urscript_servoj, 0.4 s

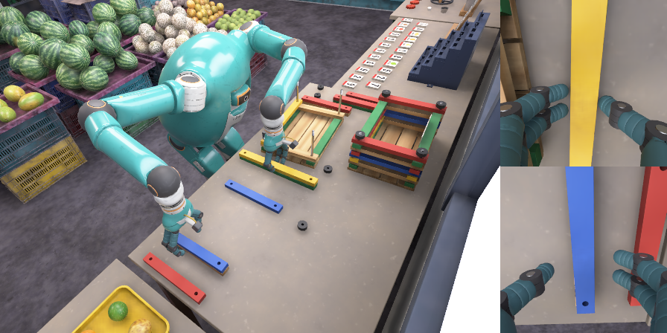R joints 110 132 -96 98 -74 79 -95, 309 -630 865, -1 -1 -100, -13 -99 1, 62, tips 0 -40 145, 12 39 146, -12 39 146. L joints 134 0 -85 60 -76 83 -12, 405 -241 834, 1 0 -100, -15 -99 -1, 31, tips 0 24 146, 12 -24 147, -12 -24 147. Torso joints 356. Base. Camera 745 -940 1585, -39 61 -69, 89 45 -10
servoj([1.9235, 2.3029, -1.6833, 1.7102, -1.2903, 1.3874, -1.6498]) # right
rq_move(130) # right
set_thumb([0.000, -0.040, 0.145]) # right
set_index([0.012, 0.039, 0.146]) # right
set_middle([-0.012, 0.039, 0.146]) # right
servoj([2.3362, -0.0036, -1.4861, 1.0435, -1.3335, 1.4432, -0.2030]) # left
rq_move(192) # left
set_thumb([0.000, 0.024, 0.146]) # left
set_index([0.012, -0.024, 0.147]) # left
set_middle([-0.012, -0.024, 0.147]) # left
set_torso([0.356])
set_base([0.000, 0.000, 0.0000])

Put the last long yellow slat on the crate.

set_thumb([0.000, -0.039, 0.145]) # right
set_index([0.012, 0.038, 0.146]) # right
servoj([2.3323, -0.0048, -1.4891, 1.0448, -1.3365, 1.4394, -0.2016]) # left
rq_move(236) # left
set_thumb([0.000, 0.009, 0.142]) # left
set_index([0.012, -0.011, 0.144]) # left
set_middle([-0.012, -0.011, 0.144]) # left
